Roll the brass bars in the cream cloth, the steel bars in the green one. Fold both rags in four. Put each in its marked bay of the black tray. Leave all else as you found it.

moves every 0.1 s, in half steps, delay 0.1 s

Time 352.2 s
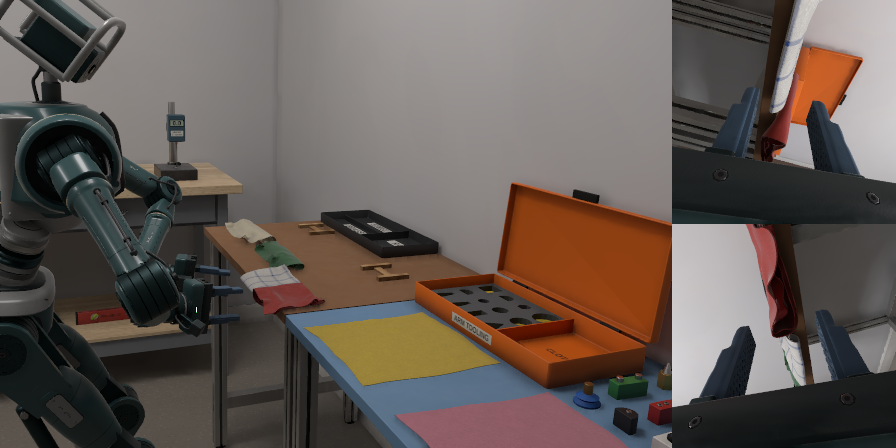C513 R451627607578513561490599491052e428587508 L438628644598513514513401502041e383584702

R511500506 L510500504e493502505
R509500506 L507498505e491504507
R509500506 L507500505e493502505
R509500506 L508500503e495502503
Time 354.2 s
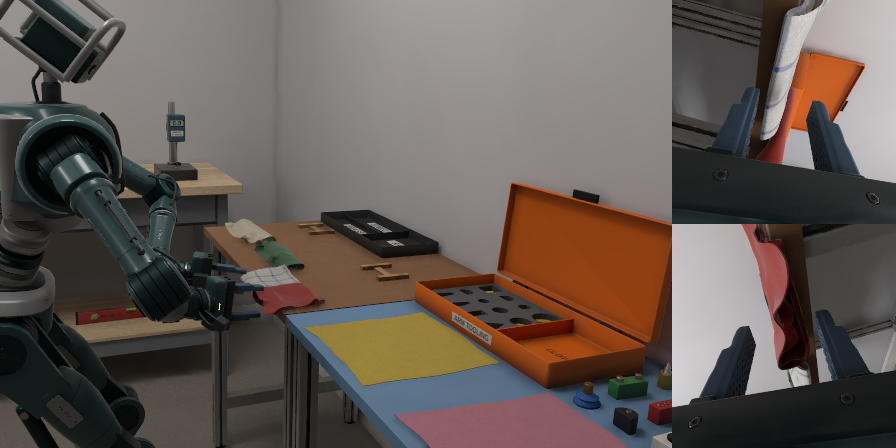C513 R462627613578514561489599491052e432587512 L447627648598514514514401502041e382583705

R509500506 L508500503
R509500506 L510500504
R509500506 L509500506
R509500506 L507500505
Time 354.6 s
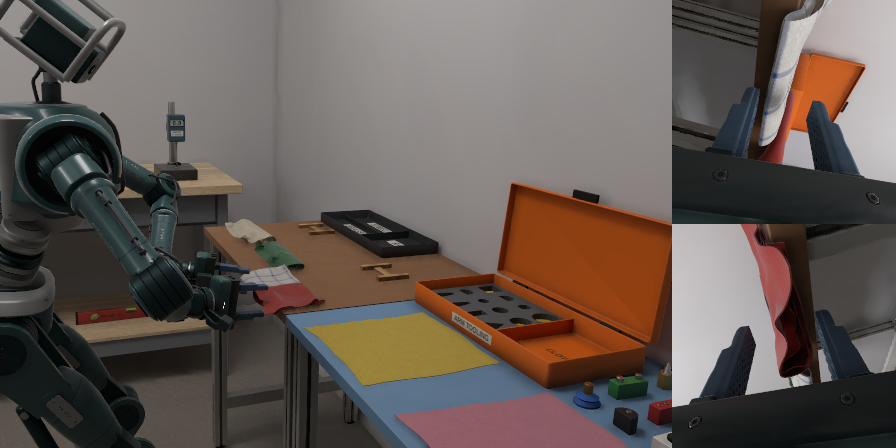C513 R464627615578514561489599491052e432587513 L449627649598514514514401502041e382583705

R509500506 L508500503
R509500506 L508500503
R511500506 L508500503
R512500504 L508500503
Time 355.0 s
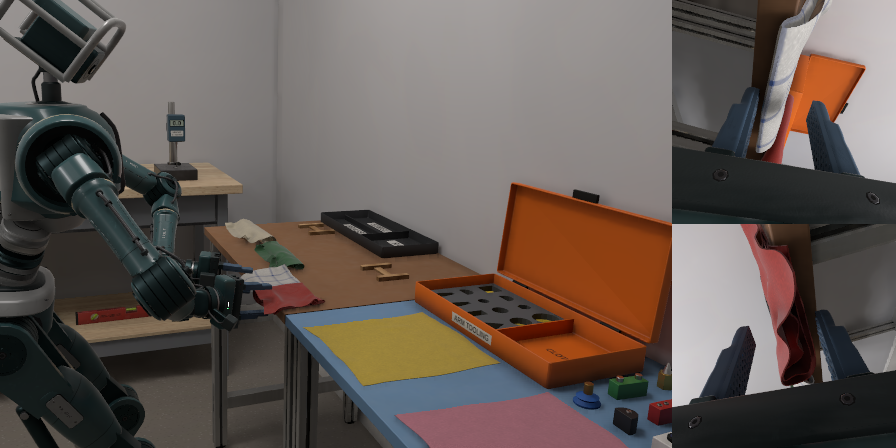C513 R466627616578514561489599491052e433587514 L451627650598514514514401502041e382582706

R510500504 L510500504
R509500506 L510500504
R509500506 L508500503
R506500503
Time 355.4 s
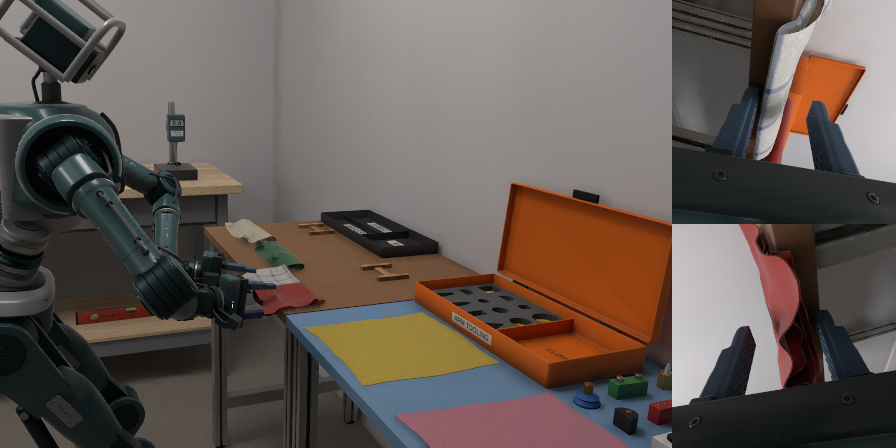C513 R469627617578514561489599491052e433587515 L453627651598514514514401502041e383582706

hold
L500500500
hold
R500500500500500500489 L500500500500500500490
hold
R500500500500500500481 L500500500500500500482
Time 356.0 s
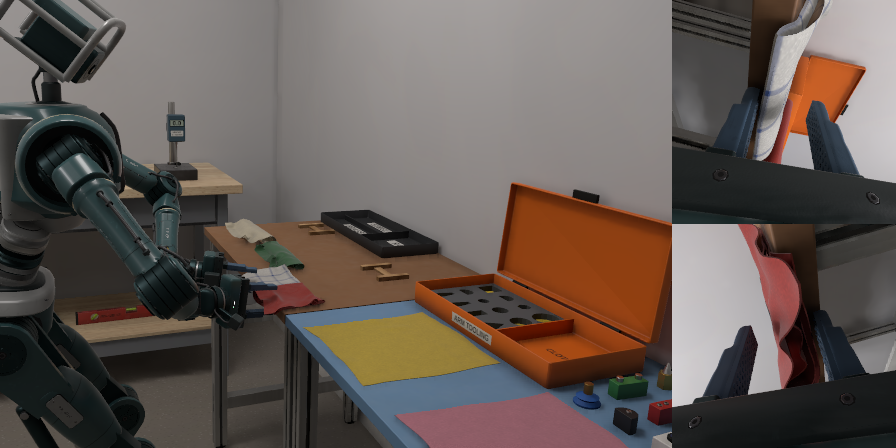C513 R468627617578514561489599491041e433587515 L453627651598514514514401502032e383582706

R500498500 L500498500
R500496500500500498486 L500496500500498500491
Le505496497
L500498500
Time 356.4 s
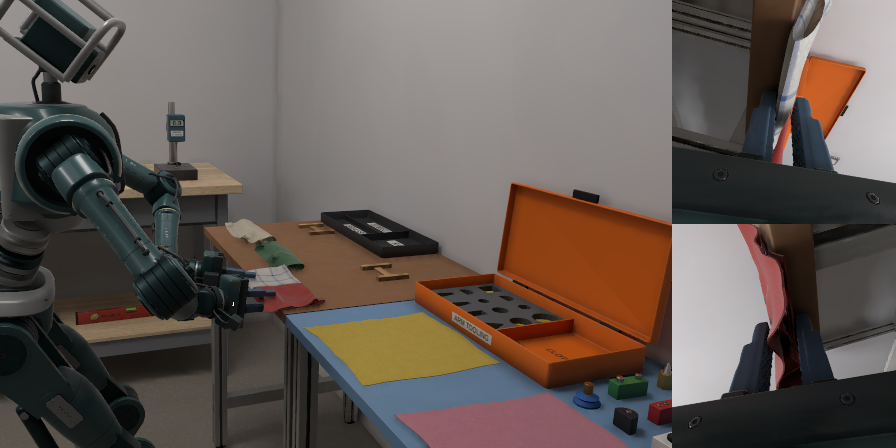C513 R468627617578514561489599491019e433587515 L453627651598514514514401502014e383582705

R500498502500500500497
hold
hold
R502500502502500500497 L498500500498500500497
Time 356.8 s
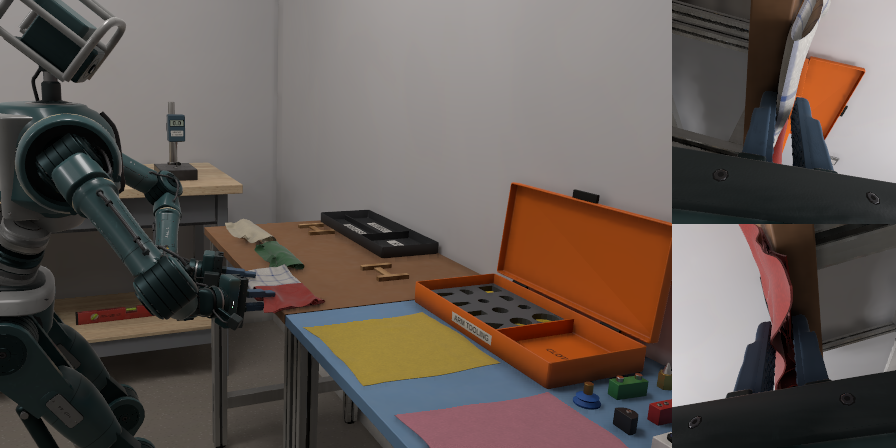C513 R468627617578514561489599491016e433587515 L453627651598514514514401502014e383581705

hold
hold
R502500502500500500497 L500502500502500500497
hold
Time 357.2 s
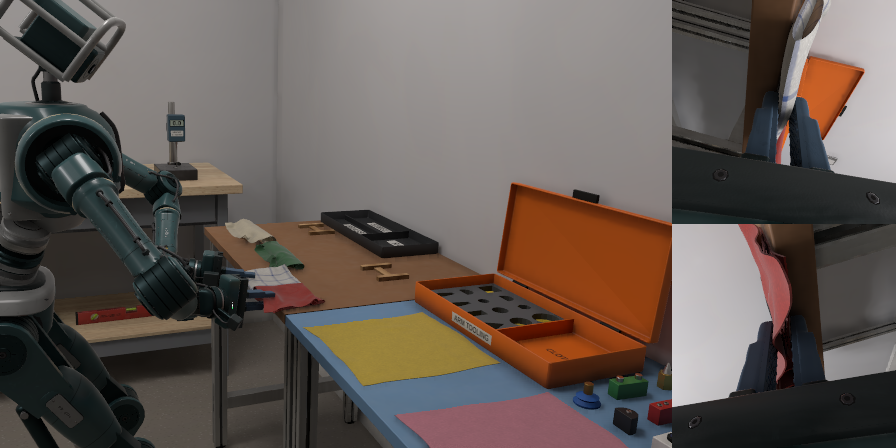C513 R468627617578514561488599492010e433587515 L452627651598514514514401502006e383581705

L500500500500500500503
R500500502500500498497
L500500500500500500497
R500502500500498500504
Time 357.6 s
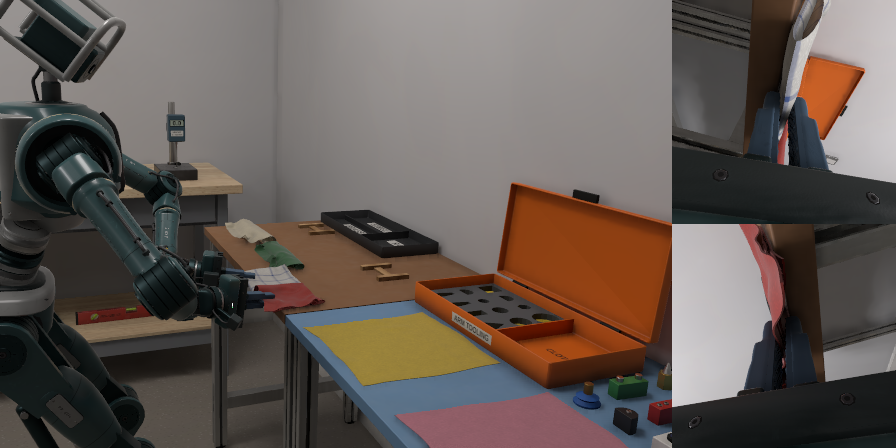C513 R468626617578513561489599492005e433587516 L452627651598514514514401502008e383581705

hold
L500500500500500500503
R500504500498500502497 L500500500500500500497
L500500500500500500497
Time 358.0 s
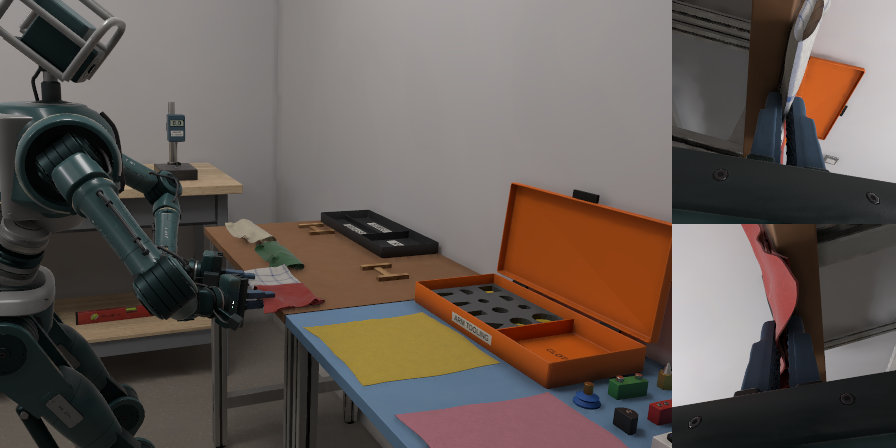C513 R468627617578514561489599491005e433587515 L452627651598514514514401502005e383581705

R500502500500500500503
L500500500500500500503
hold
R500502500500500500497 L500500500500500500497
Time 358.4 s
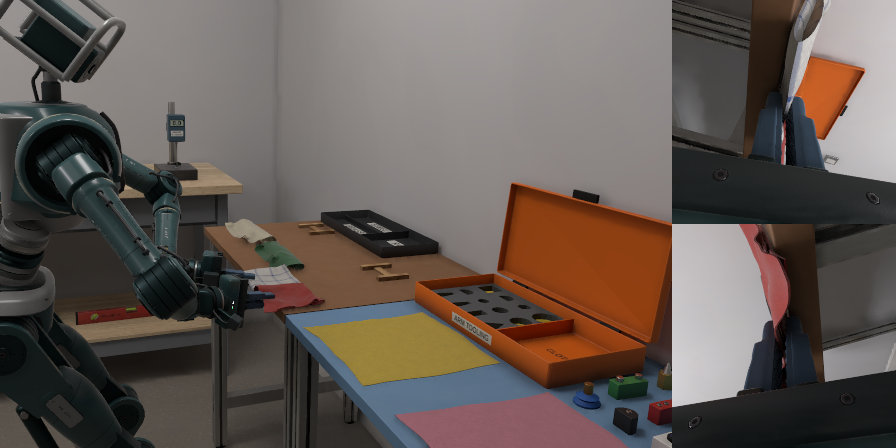C513 R468627617578514561489599492006e433587515 L452627651598514514514401502005e383582705

hold
hold
R500502500 L500500500500500500507
L500500500500500500490
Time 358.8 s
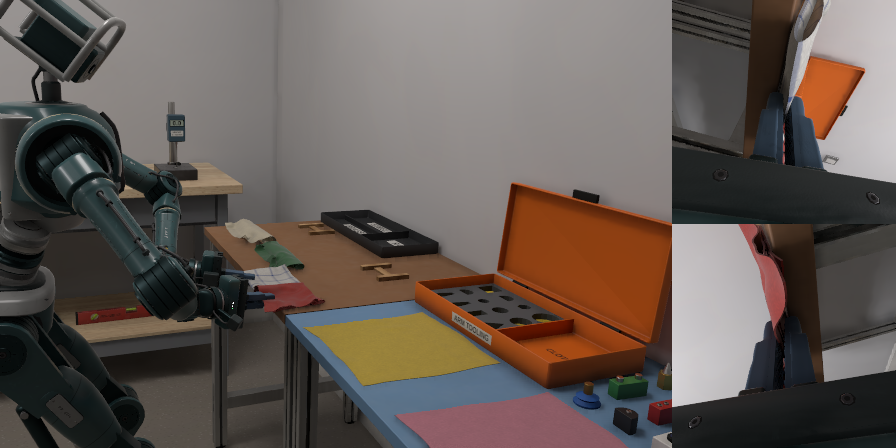C513 R468627617578513561490599492004e433587515 L452627651598514514514401502005e383582705

hold
hold
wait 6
R502494500497500506500 L502492500497500504500
R504486501496500510500 L504484501497500508500
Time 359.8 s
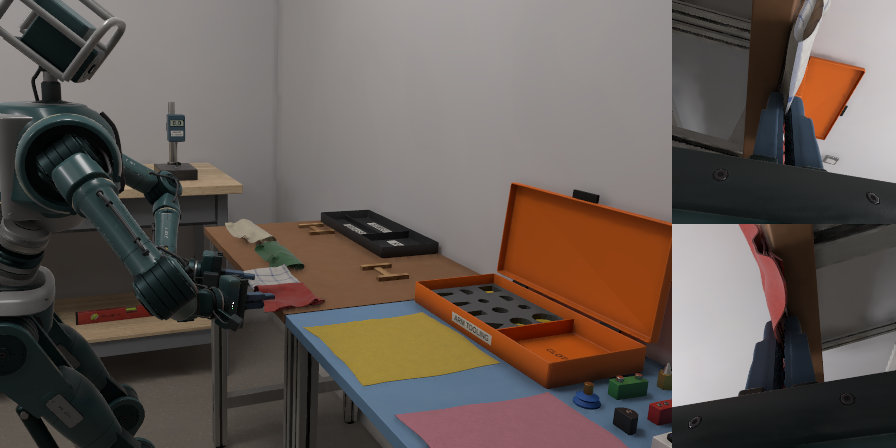C513 R468627617578515561488599491004e433587515 L452626651598516514515401503004e383581706

R504478501496500510500e513478494 L506480503496502510500
R504478499496502510500 L504480503494502509500
R506480499496502512500 L504480503494500509500
R506480501496500512500 L506480501496500510500
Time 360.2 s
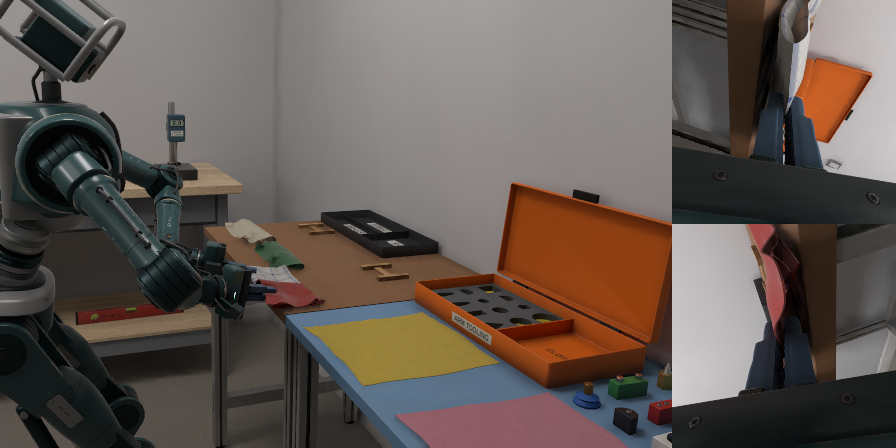C513 R469622617577523560480597488004e436582514 L453622651596523513522403506004e383577709

R508478501494498511500 L508478503496500510500
R508476499494500511500 L508476503496500512500
R510474502496500512500 L510474504496500513500e508468511
R514476500496500512500 L512476504494500513500e508466511
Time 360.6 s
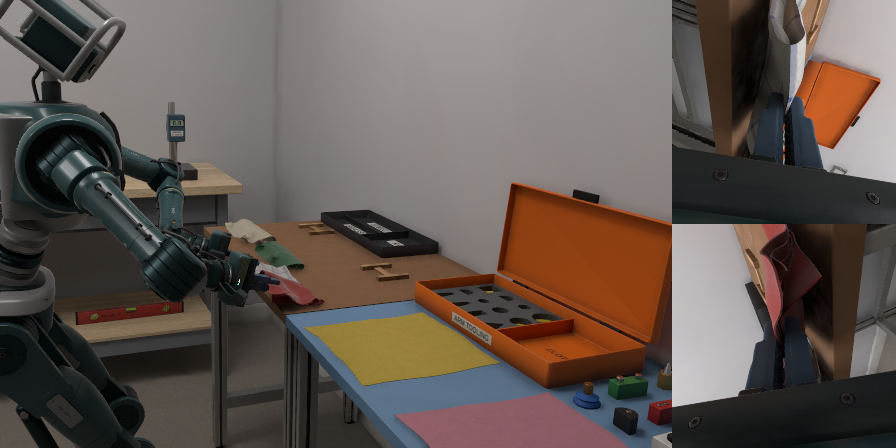C513 R471618617574531559472595484004e437579513 L455617652594531512530405509004e383573711

R516476501494500513500 L513476506494500511500
R514474502494500513500 L513474506494500511500
R514474500494500513500 L513474506494500513500
R516474501496500513500 L513474504496500513500
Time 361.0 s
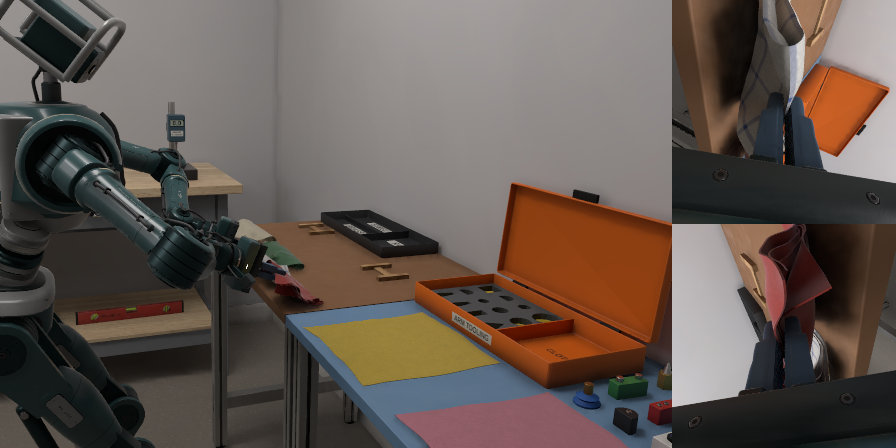C513 R474611617570542557462590480004e441571512 L458611653591541510540409514004e384564714

R516474501496500513500 L513474506496500513500
R516474501494500513500 L515474507494500513500
R518472499494500511500 L517472507494500513500
R522472500494500511500 L519472507496500512500
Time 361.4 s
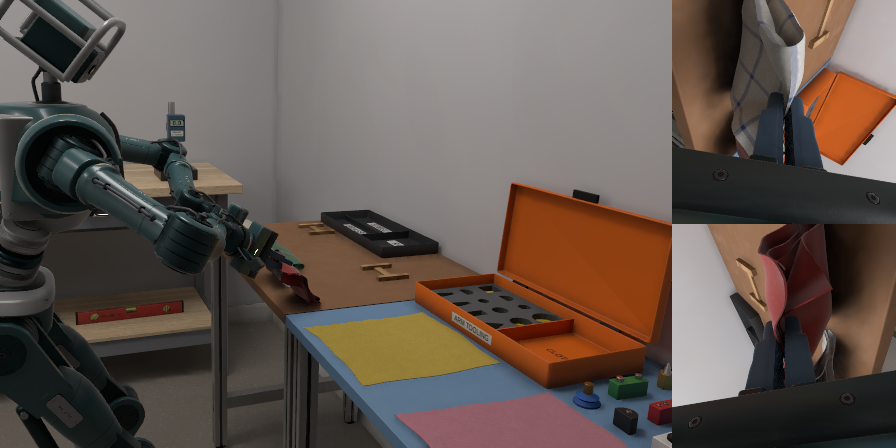C513 R478606617566550556454586477004e443567512 L461606654587549509547414517004e385559715

R527474498496500512500 L519472507496500512500e506464503
R529472499496500512500 L523470510496500512500e506460503
R529470497494500509500 L523470508496500510500e506462501
R531468497494500509500 L525470508494500509500e504466501
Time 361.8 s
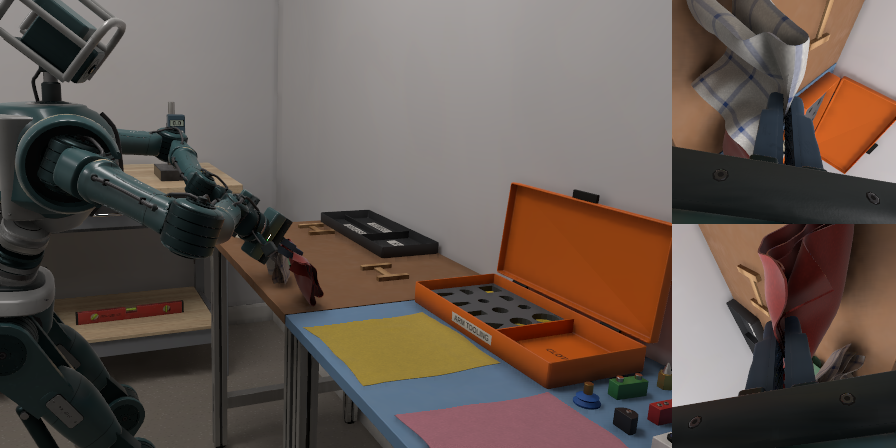C513 R484599617561558553447580474004e446559512 L466599657582557507555419520004e386550716

R531468497496500510500 L525468508494500511500e502468502
R531468497496500510500 L525468510496500512500
R531470497496500512500e508470503 L525470510496500510500
R531470499496500512500e509470508 L525468510496500510500
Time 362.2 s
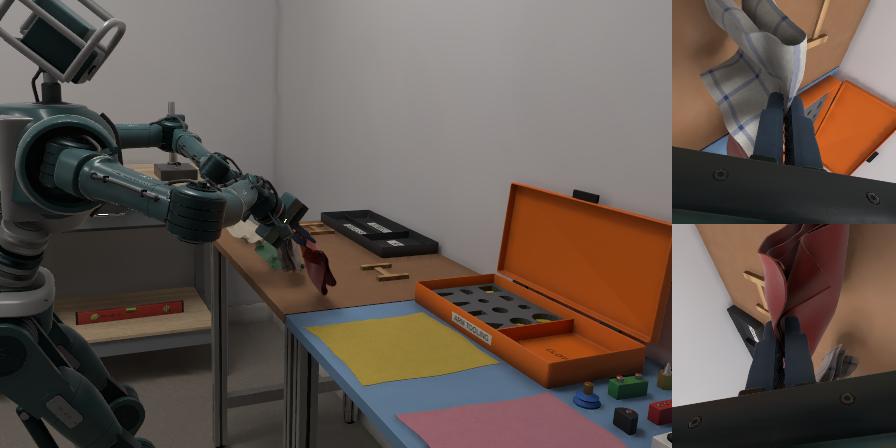C513 R491592616556564552441575471004e448553513 L472592659577564504561424523004e387543716

R529470499496500510500e509472510 L525470510496500510500
R527472496497500508500e507482509 L523470508496500510500
R519482497497500506500e505488507 L513480504497500506500
L504494501
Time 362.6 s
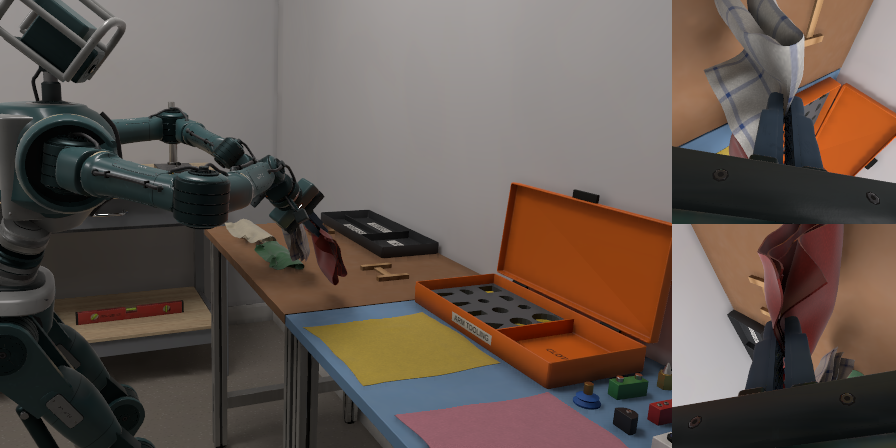C513 R497586616552569550436571469004e449548515 L477586660573569503566429525004e388538714

hold
hold
hold
hold
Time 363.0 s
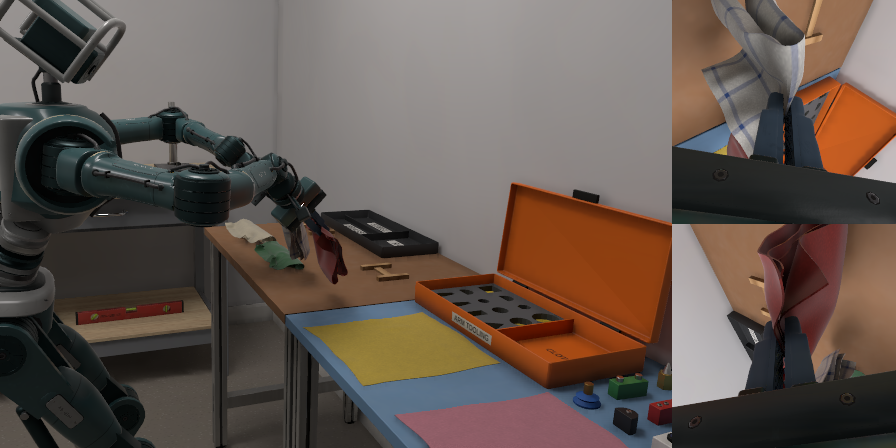C513 R497586616552569550436571469004e449548515 L477586660573568503566429525004e388538714

L500502502
hold
L500502502
hold
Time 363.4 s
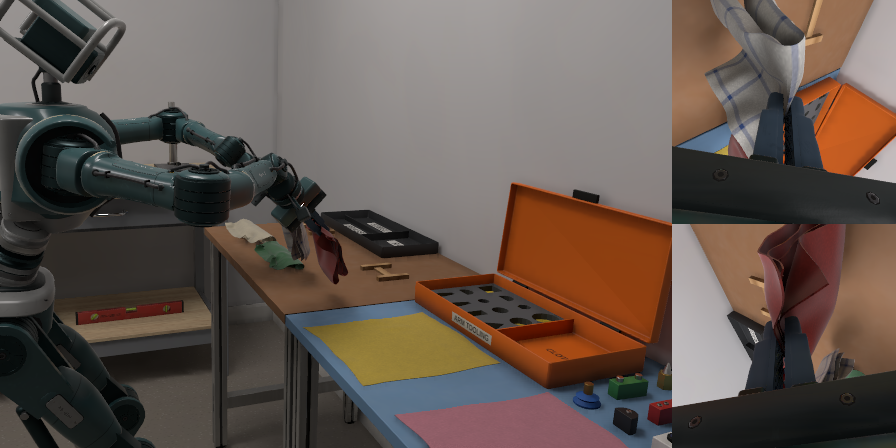C513 R497586616552569550436571469004e449548515 L477586661573568503566429525004e388538715

hold
hold
hold
hold
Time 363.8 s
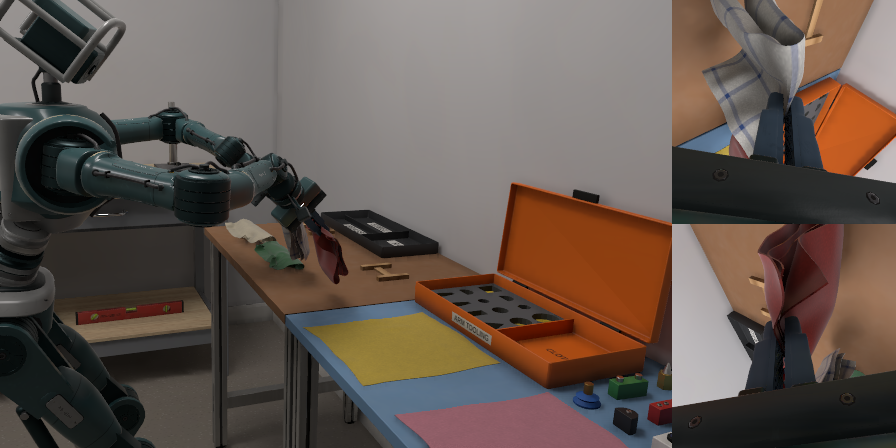C513 R497586616552569550436571469004e449548515 L477586661573568503566429525004e388538715

hold
hold
hold
hold
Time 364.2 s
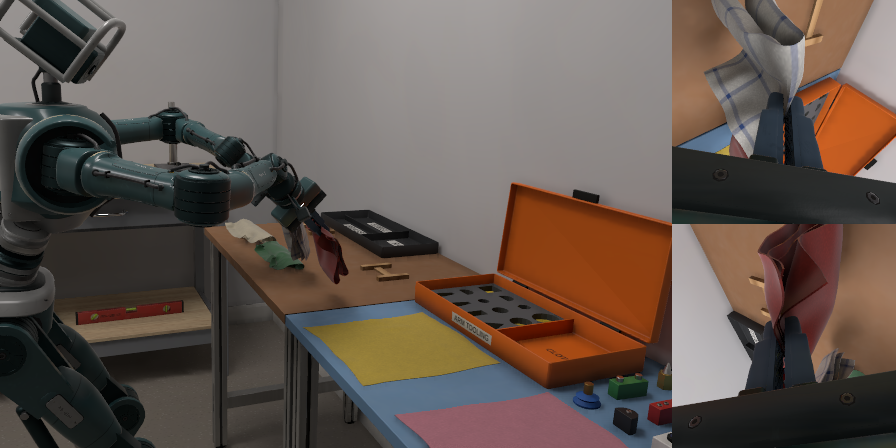C513 R497586616552569550436571469004e449548515 L477586661573568503566429525004e388538715

hold
hold
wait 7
B504502500
B510507500
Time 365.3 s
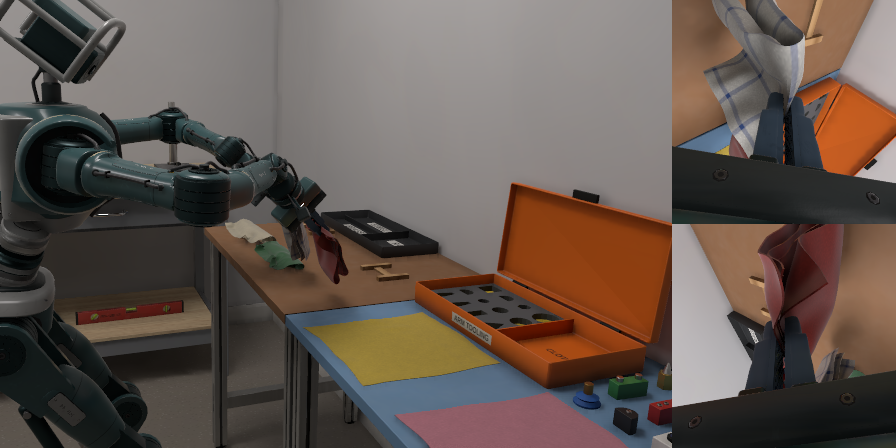C513 R497586616552569550436571469004e449548515 L477586661573568503566429525004e388538715

B516513500
B522519499
B528523499
B533527499
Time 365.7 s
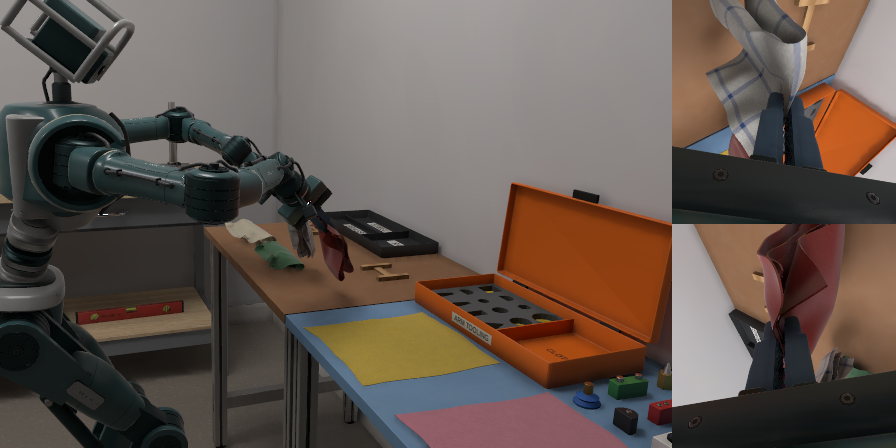C513 R501586623552569550436571469004e453548522 L481586668573568503566429524004e392538722

B538530499
B540532499
B542534499
B543535499
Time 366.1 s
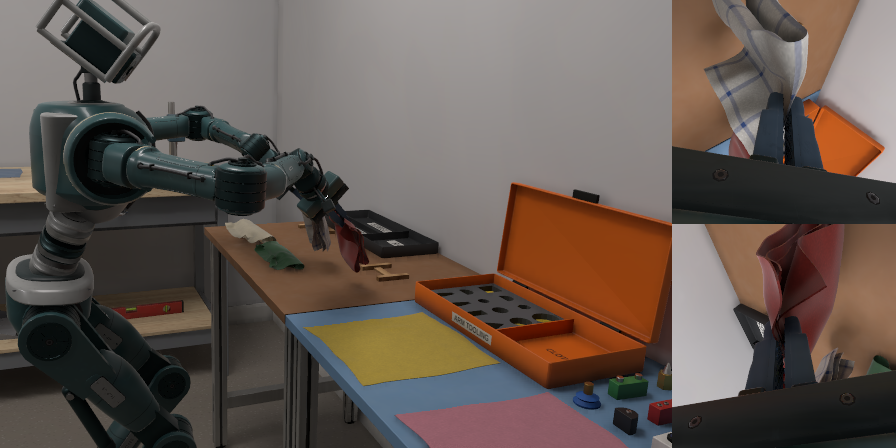C513 R512586644553569550436571470004e465548546 L492586689573568502566429524004e405538746

B543535499
B543534499
B540532499
B538531499
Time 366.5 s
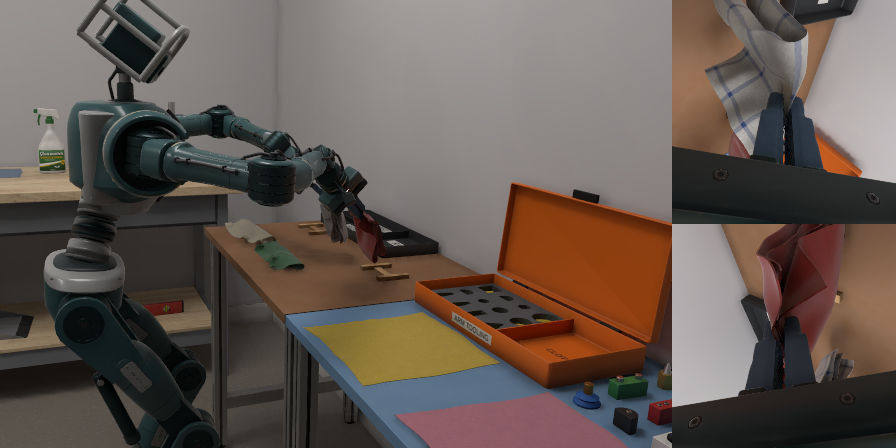C513 R524586665553569550436571470004e476548567 L504586710573568502566429524004e417538767

B534528499
B529523500
B523519500
B518514499
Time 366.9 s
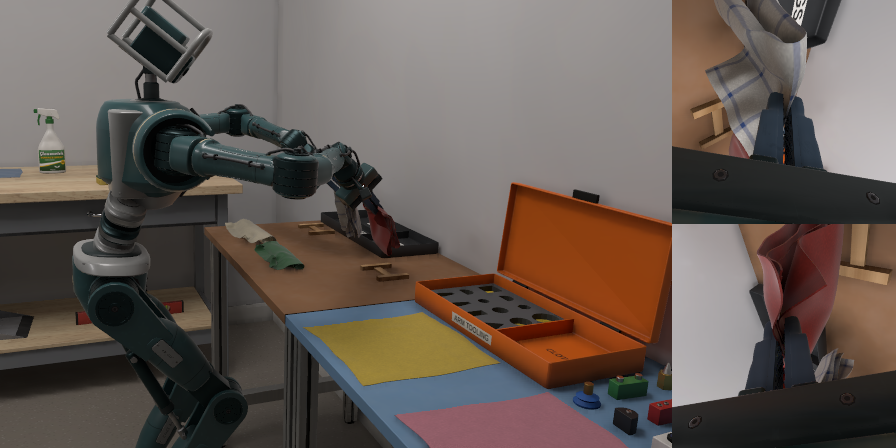C513 R532586682553569549436571470004e484548582 L513586727573568502566429524004e425538783

B512509499
B505504500
hold
hold
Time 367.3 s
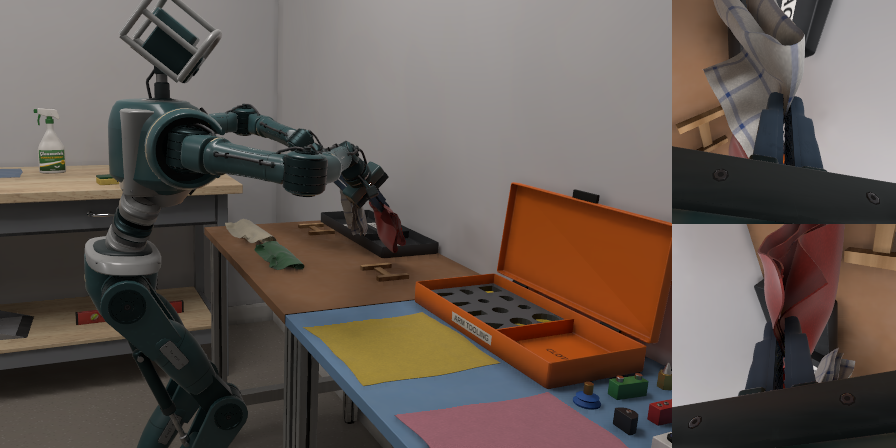C513 R535586686553569549436571470004e486548586 L515586731573568502566429524004e427538786

hold
hold
hold
hold
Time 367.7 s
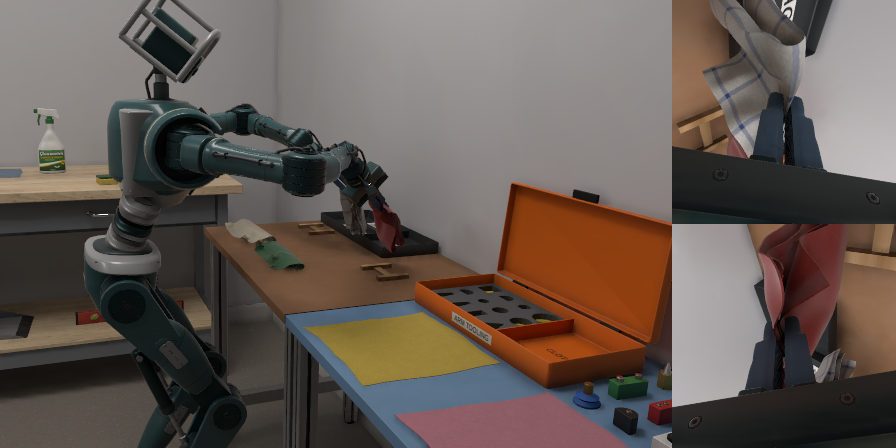C513 R535586686553569549436571470004e486548586 L515586731573568502566429524004e427538786

hold
hold
hold
hold
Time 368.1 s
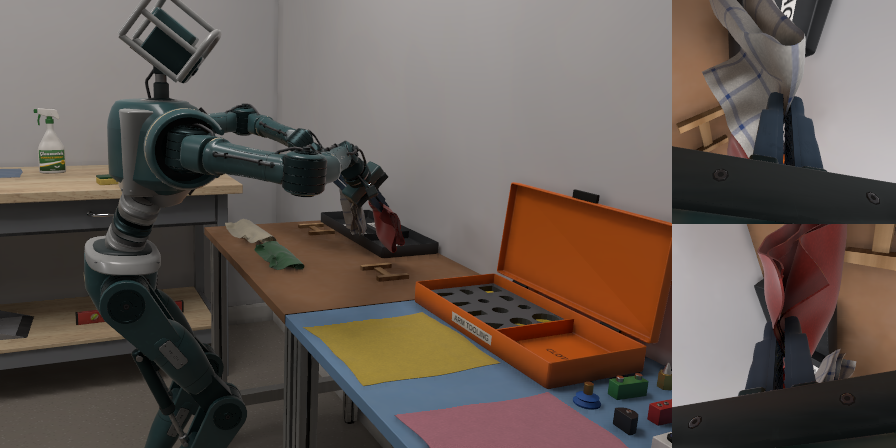C513 R535586686553569549436571470004e486548586 L515586731573568502566429524004e427538786

hold
hold
hold
hold
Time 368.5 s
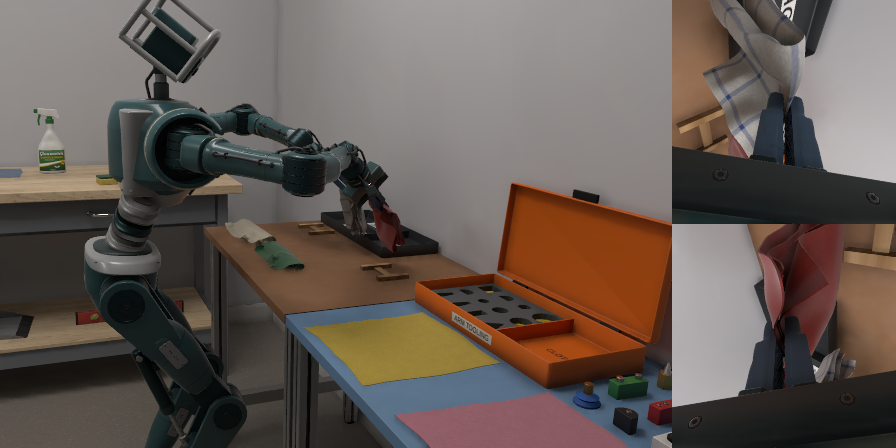C513 R535586686553569549436571470004e486548586 L515586731573568502566429524004e427538786

hold
hold
hold
hold
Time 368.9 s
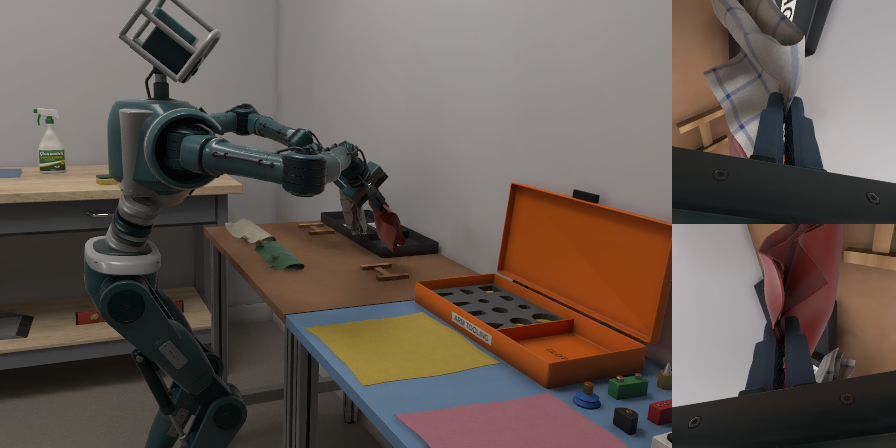C513 R535586686553569549436571470004e486548586 L515586731573568502566429524004e427538786

hold
hold
hold
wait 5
L523500510
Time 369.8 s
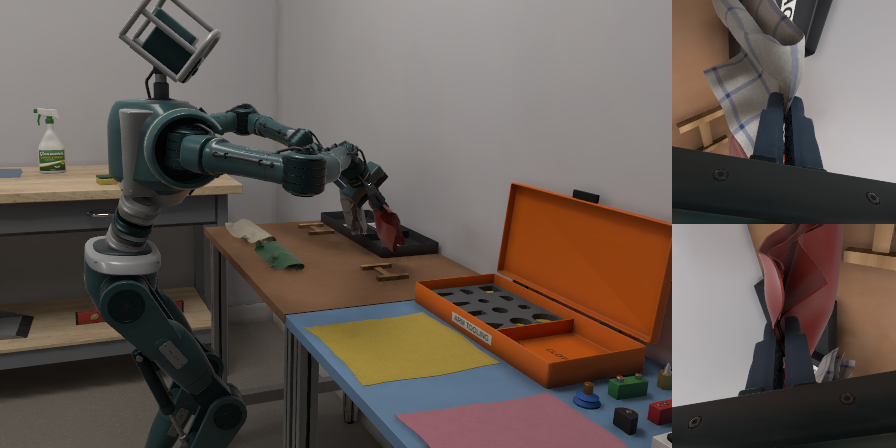C513 R535586686553569549436571470004e486548586 L515586731573568502566429524004e427538786

L545500520500500498500
L551500521
L551498521502500498500
L551498521
